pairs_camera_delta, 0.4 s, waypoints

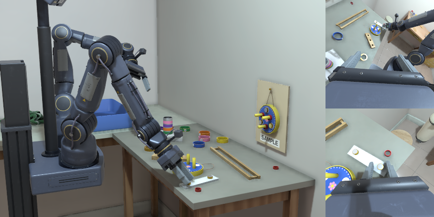R 89 248 1477, 63 77 -8, -36 20 -91, 36. L -110 -109 1898, 30 74 -60, -69 -26 -67, 110. Base. Camera 579, -1 -98 -21

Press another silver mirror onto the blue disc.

R: position x=+0 y=+0 z=+0 rotation rx=-0.2 ry=+0.1 rz=-0.3 grip=-33 | L: position x=+0 y=+0 z=+0 rotation rx=+0.0 ry=+0.0 rz=-0.1
